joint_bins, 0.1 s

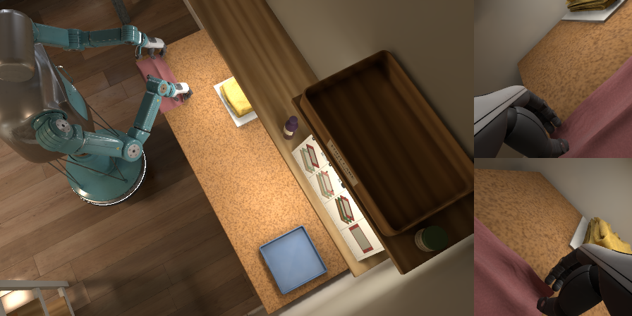R joints 39 15 -40 91 13 -82 39, 539 -118 33, -11 0 -99, 99 1 -11, 21, tips 15 29 124, 21 65 125, 4 65 125. L joints 34 13 -33 93 9 -83 33, 535 134 33, -11 0 -99, -99 -1 11, 21, tips 15 -29 125, 21 -65 126, 4 -65 126. Torso joints 324. Base. Camera 393 -973 1698, 14 27 -95, 89 -47 -1

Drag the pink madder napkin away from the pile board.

128 128 128 130 128 126 128 70 128 127 128 128 128 128 128 129 128 128 128 128 131 128 126 128 68 128 129 128 128 127 128 128 128 128 128 128 128 128
